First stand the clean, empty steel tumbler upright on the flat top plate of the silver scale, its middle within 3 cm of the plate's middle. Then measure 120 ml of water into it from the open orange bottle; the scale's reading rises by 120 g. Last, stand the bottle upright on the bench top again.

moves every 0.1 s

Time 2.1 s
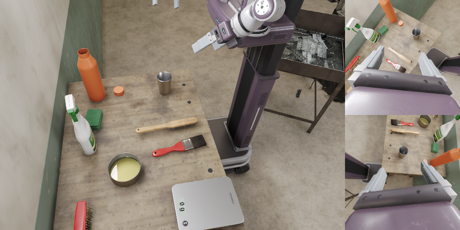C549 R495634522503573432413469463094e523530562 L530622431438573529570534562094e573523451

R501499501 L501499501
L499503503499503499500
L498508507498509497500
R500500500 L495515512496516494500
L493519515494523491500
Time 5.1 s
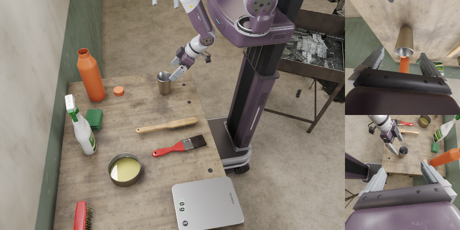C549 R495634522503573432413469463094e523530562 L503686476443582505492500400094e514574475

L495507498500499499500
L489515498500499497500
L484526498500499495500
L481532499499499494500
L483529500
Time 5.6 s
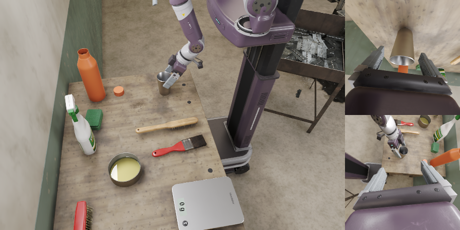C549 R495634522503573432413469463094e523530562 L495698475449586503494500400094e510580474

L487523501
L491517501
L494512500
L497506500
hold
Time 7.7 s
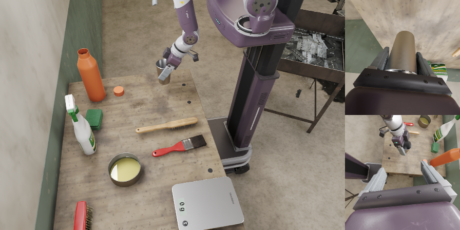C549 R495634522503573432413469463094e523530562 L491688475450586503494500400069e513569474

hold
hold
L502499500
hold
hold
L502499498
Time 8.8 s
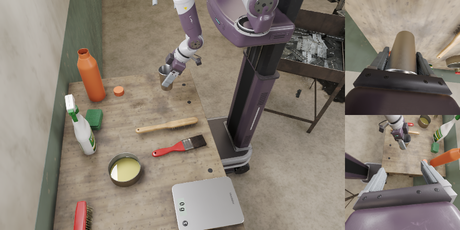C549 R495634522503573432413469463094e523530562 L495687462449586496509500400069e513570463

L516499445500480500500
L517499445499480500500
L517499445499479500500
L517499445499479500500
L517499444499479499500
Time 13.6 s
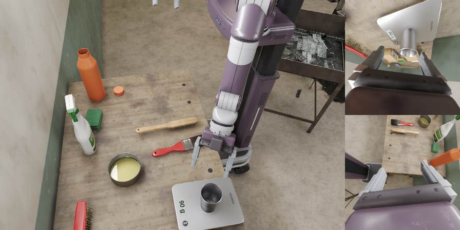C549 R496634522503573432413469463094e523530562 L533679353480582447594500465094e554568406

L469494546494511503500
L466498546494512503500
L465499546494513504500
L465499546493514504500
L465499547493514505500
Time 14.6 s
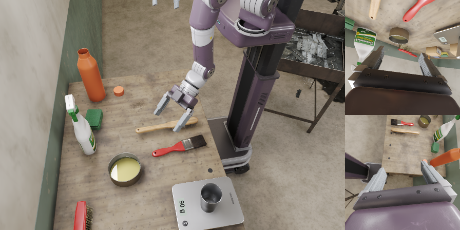C549 R495634522503573432413469463094e523530562 L496678399442563449566500425094e529572426

L465499549495517508500
L465498549495517508500
L465498549495516508500
L465498549496516509500
L465499550497516509500
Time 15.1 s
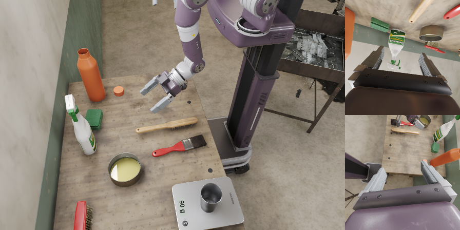C549 R495634522503573432413469463094e523530562 L478677423422550463543500410094e518579441

L466499550497516508500
L467498550497516508500
L467498550498515509500
L467499550499515508500
L467499550499514508500
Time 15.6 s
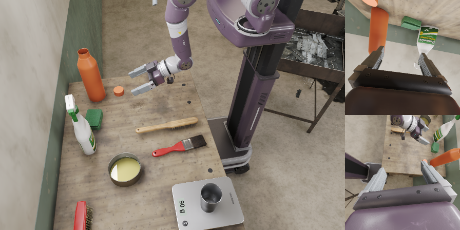C549 R495634522503573432413469463094e523530562 L460677447409537483519500402094e511587456

L465499548499513507500
L464500545499512507500
L463501538500510506500
L464504529500507505500
L470504517500504503500
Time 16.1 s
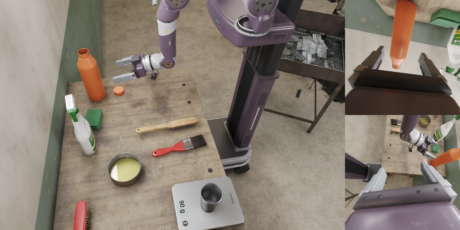C549 R495634522503573432413469463094e523530562 L440678466404527497503500400094e507594468

L479503507500502502500
L490501502
hold
L501499500
hold
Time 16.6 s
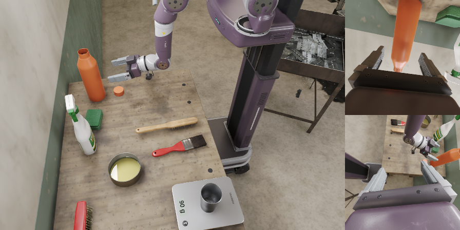C549 R495634522503573432413469463094e523530562 L436679467403526498502500400094e506597468

hold
hold
L501500499
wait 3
L493501500
L484504500
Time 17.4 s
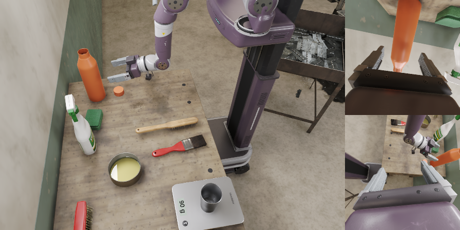C549 R495634522503573432413469463094e523530562 L435680467404526498502500400094e505598468

L473506499
L465509499
L461509500
L463509500
L470507500
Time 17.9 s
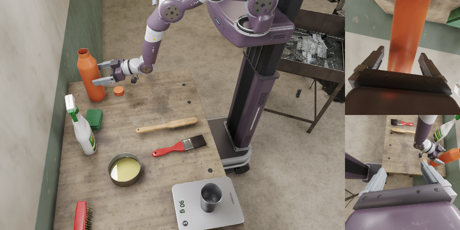C549 R495634522503573432413469463094e523530562 L417685466403526498502500400094e503608468

L477505500
L483503500
L488502500
L494501500
hold
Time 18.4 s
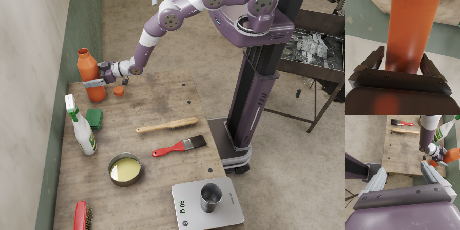C549 R495634522503573432413469463094e523530562 L408687466404526498502500400094e502614468

hold
L501498500500500500460
L501499500500500500460
L501499500500500500460
L501499500500500500490
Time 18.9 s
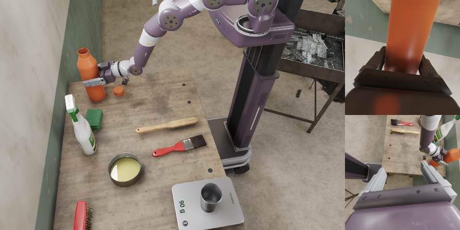C549 R495634522503573432413469463094e523530562 L408687466404526498502500400082e502614468

L501498500500500500490
L501491500500500500490
L500481500
L499466500
L501458500
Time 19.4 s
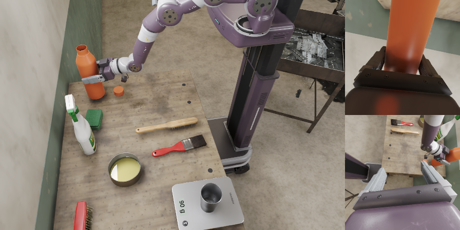C549 R495634522503573432413469463094e523530562 L408681466404527498502500400082e502607468

L501461500
L500471500
L500484500
L500492500
L501498500500500501500
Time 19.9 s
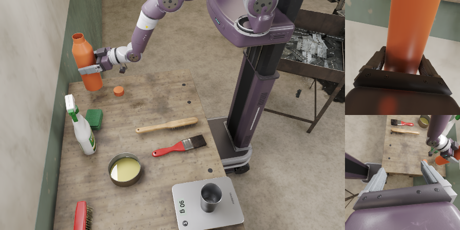C549 R495634522503573432413469463094e523530562 L408670466404527498502500400082e502597468

hold
hold
hold
L502497500
L503498497
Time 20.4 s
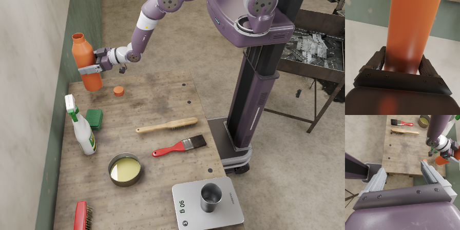C549 R495634522503573432413469463094e524530562 L408670466403526498502500400082e502597468

L506498494501499500500
L511499487503497500500
L516499478505495501500
L522499468507493501500
L528500461509491501500
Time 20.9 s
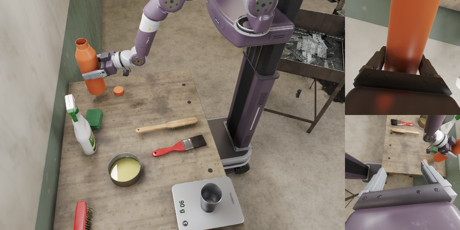C549 R495634522503573432413469463094e523530562 L414670458404526494508507401082e503594464

L531499457511490502500
L532498455513489503500
L532497454514489503500
L532497455514488504500
L532498455514488504500
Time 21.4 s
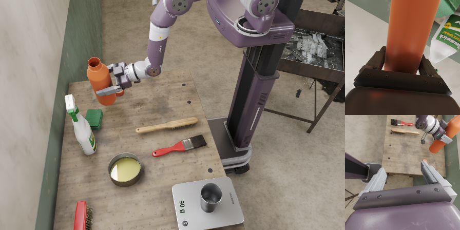C549 R495634522503573432413469463094e523530562 L430670435405525482526530408082e507591452

L532499455514488505500
L532499455513487506500
L533501455513487506500
L533502455514487507500
L534503455513487507500
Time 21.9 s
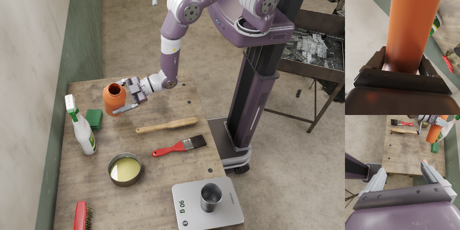C549 R495634522503573432413469463094e523530562 L447671412408522467540554426082e514592438

L534503455513486508500e512508474
L533504455512486508500e512510473
L533505455512486509500
L533506456512486510500
L534506457511486510500
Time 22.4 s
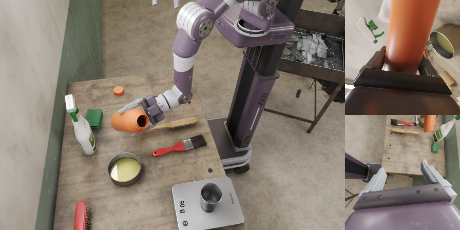C549 R495634522503573432413469463094e523530562 L464674389415517450545574450082e522597425

L534506456510487511500
L534507456510487511500
L534508456510486512500
L534508457509486512500
L534508458508487512500
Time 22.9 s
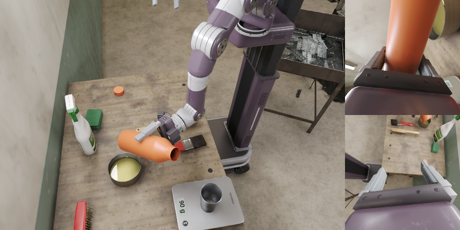C549 R495634521503573432413469463094e523530562 L481679366426511433537589474082e532606414

L533507460507488511500
L530506464506489509500
L525504470504490508500
L519502476503492507500
L513500483502495505500
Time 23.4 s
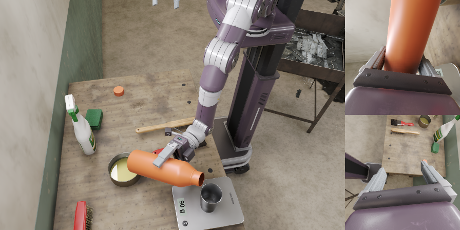C549 R495634521503573432413469463094e523530562 L496684347438507422526596488082e540613408

L509499490502497503500
L505498496501498502500
hold
hold
hold
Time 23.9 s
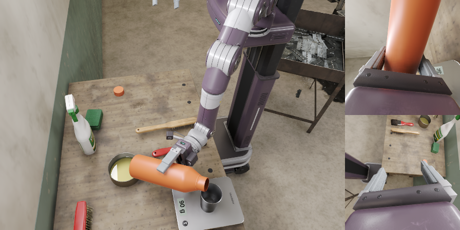C549 R495634522503573432413469463094e523530562 L498684344441507420524597491082e542614407

hold
L501497502
L501496503
hold
hold
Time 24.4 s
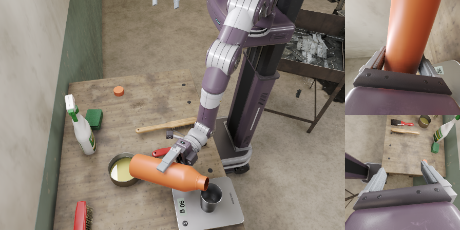C549 R495634521503573432413469463094e523530562 L498684345441507420524597491082e541614407

hold
L501498501500500503500
L501498501501500504500
L501498501502499505500
L501497501502499506500
